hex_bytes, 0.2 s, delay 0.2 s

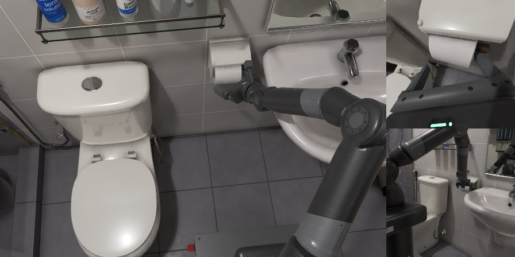R 124 1169 667, -42 65 64, 83 0 55, 110. Camera 1511, -1 92 38, 100 1 0

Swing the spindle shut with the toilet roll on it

80781080C800800800000
